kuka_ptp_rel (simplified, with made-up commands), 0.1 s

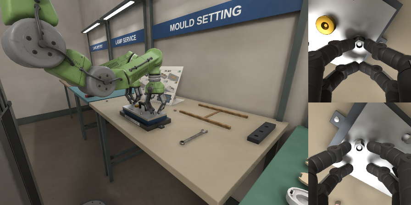R joints -15 -8 51 66 126 139 14, 486 -94 73, 0 -1 -100, -61 79 0, 20, tips 18 -18 146, 18 18 147, -18 18 146, -18 -18 146. L joints -10 -8 47 71 124 143 71, 486 129 75, 0 0 -100, -46 89 0, 9, tips 18 12 146, 18 -13 146, -18 -7 144, -18 6 144. Torso joints 764. Base. Camera 62 -655 325, 57 77 -29, 80 -60 -3

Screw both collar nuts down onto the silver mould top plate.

R: PTP_REL {A1 -0.47, A2 -1.30, A3 1.89, A4 -1.15, A5 0.69, A6 -1.00, A7 -11.40}
L: PTP_REL {A1 -0.55, A2 -0.34, A3 1.73, A4 -2.07, A5 0.47, A6 -0.91, A7 -11.16}
L: GRIP(0.0)
L: SET_thumb({thumb_x 0.2, thumb_y 1.2, thumb_z 0.2})
L: SET_index({index_x 0.0, index_y -1.1, index_z 0.0})
